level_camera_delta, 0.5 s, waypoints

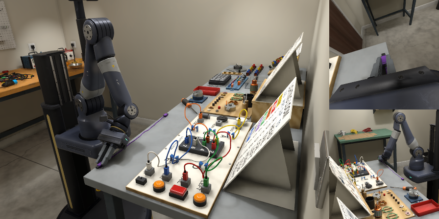R -262 495 754, -40 58 -71, -87 0 49, 15. Base. Camera 511, -2 37 93, 100 6 0

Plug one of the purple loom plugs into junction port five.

R501467500502506492486 B500500500
